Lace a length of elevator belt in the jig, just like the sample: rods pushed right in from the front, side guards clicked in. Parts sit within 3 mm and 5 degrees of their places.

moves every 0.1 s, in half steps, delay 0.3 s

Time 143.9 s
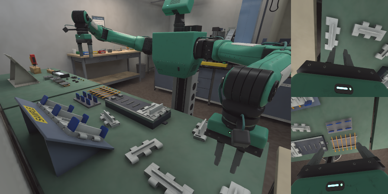C522 R409528487500600500426500567110e414494578 L554580315500600501424499565026e616521383

L498512504
hold
L500498502
hold
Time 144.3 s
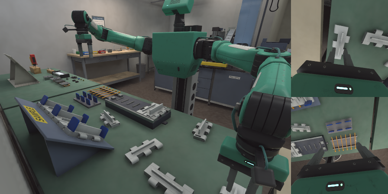C522 R409528487500600500426500567110e414494578 L556588309500600501424500565026e613523383

L500498502
hold
hold
L500498504
L500498506
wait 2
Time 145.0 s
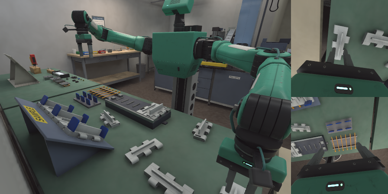C522 R409528487500600500426500567110e414494578 L555589309501600500424500565026e613524383

L500496502
hold
L500506502
L500526502
L500538502
L500542502498498500500
